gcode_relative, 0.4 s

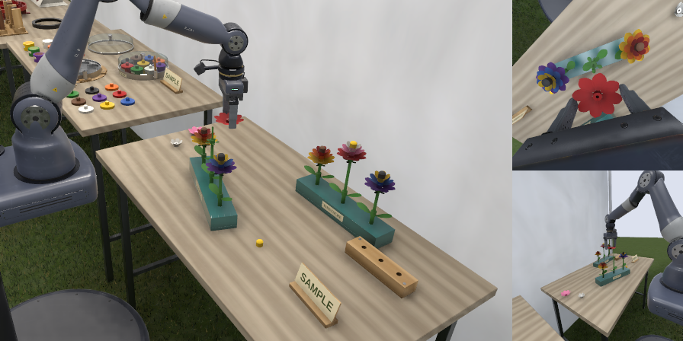R 531 -147 266, 1 0 -100, 34 94 1, 78. Base. Camera -164 -1253 876, 50 70 -51, 83 -55 6

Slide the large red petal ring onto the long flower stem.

G91 G1 X-34.1 Y16.2 Z-3.8 A0.0 B0.0 C0.0 S76.4
